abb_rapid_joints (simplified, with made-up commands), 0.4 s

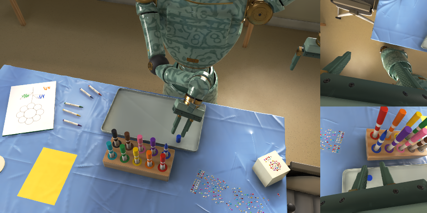R joints 56 -16 -41 79 26 -128 71, 614 15 105, 60 -23 -76, 7 -94 34, 30. L joints 26 135 -13 116 159 -91 37, 362 440 304, 0 0 -100, 0 -100 0, 110. Torso joints 228. Base. Camera 1195 73 1046, -58 -13 -80, -23 97 1
T_ROB_R: MoveAbsJ [55.6,-16.3,-41.2,79.1,26.2,-127.9,71.1], v10, fine, tool0;
T_ROB_R: g_MoveTo 30.4;
T_ROB_L: MoveAbsJ [26.4,134.7,-12.9,115.9,158.9,-91.3,37.1], v10, fine, tool0;
T_ROB_L: g_MoveTo 110.0;
Set_torso [228.0];
Set_base [0.0,0.0,0.0];

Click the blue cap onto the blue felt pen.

T_ROB_R: MoveAbsJ [50.8,-13.5,-37.5,84.8,34.1,-124.7,78.8], v100, fine, tool0;
T_ROB_L: MoveAbsJ [26.3,134.6,-12.9,115.9,158.8,-91.2,37.1], v10, fine, tool0;
Set_base [0.0,0.2,0.0];
